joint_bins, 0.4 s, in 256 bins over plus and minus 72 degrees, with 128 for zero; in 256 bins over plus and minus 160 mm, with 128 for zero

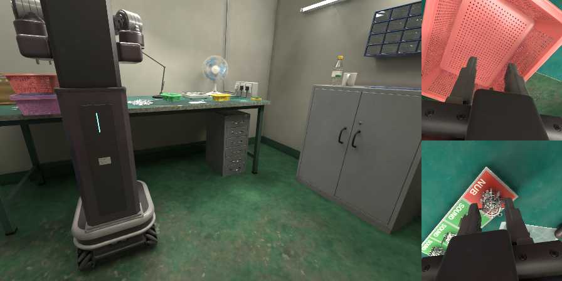R joints -33 85 -4 55 -1 44 -109, 509 95 803, 0 -1 -100, 62 79 -1, 36. L joints 12 12 16 130 0 22 0, 326 245 1014, -1 0 -100, 20 -98 0, 42. Torso joints 775. Base. Camera -1108 -65 963, 84 -43 -32, -45 -89 2

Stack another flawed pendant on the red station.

128 131 128 126 128 128 128 85 128 128 128 128 128 128 128 114 128 128 128 128
